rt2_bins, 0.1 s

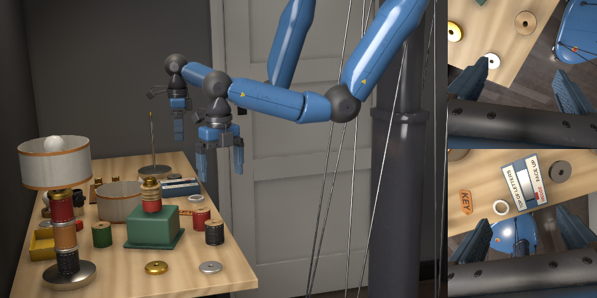R 406 -459 209, 2 -1 -100, -49 -87 0, 94. L 532 -9 210, 0 0 -100, -100 6 0, 94. Base. Camera 1283 1199 659, -52 -82 -26, -84 54 -4

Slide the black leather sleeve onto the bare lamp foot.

0 128 128 128 128 128 128 54 128 128 128 128 128 128 0 128 128 128
